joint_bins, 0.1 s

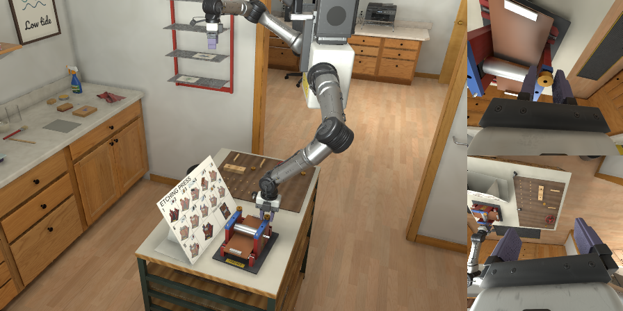R joints 122 21 -99 79 -62 98 -123, 544 -87 699, 0 0 -100, 0 -100 0, 94. L joints -10 85 -40 103 67 -42 -78, 265 545 153, 2 1 -100, -97 22 -2, 30. Torso joints 748. Base. Camera 345 1841 1195, 4 -86 -50, -100 -5 1

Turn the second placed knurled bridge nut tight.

128 128 128 128 128 128 128 255 127 128 130 128 128 128 169 82 128 128 128 128
